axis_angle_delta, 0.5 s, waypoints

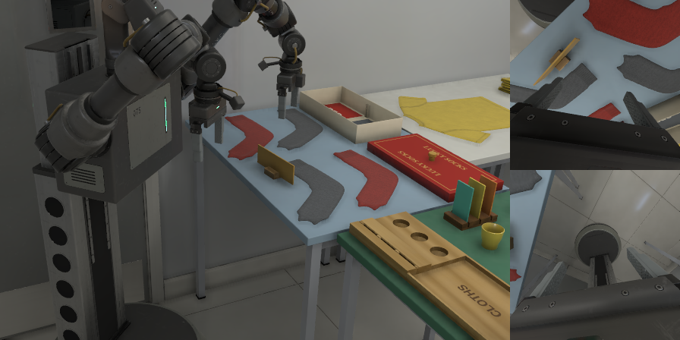R 314 -38 226, 0 0 -100, 0 -100 0, 110. L 362 439 176, 0 0 -100, 0 100 0, 110. Base. Camera 897 -1276 822, -31 84 -43, 93 36 3

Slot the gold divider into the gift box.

right position: 0.0 0.0 0.0; rotation: -0.95 -0.30 -0.02 0.1
left position: 0.0 0.0 0.0; rotation: -0.34 -0.94 0.01 0.1
base: -3.5 0.4 -13.2
